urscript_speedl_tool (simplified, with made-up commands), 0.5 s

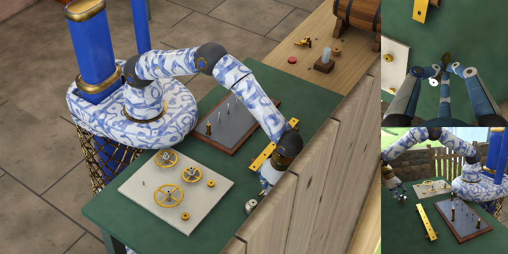R 197 1213 947, -15 97 18, 67 23 -71, 1, tips 0 -8 145, 6 6 146, -7 6 147. Base. Camera 2094, -3 70 71, 100 4 0

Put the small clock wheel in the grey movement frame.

speedl(in_tool([0.022, -0.005, -0.012, -0.63, 0.01, -0.04]), a=5)
rq_move(255)
set_thumb([0.000, 0.000, 0.000])
set_index([0.000, 0.000, 0.000])
set_middle([0.000, 0.000, 0.000])
set_base([0.000, 0.000, 0.000])
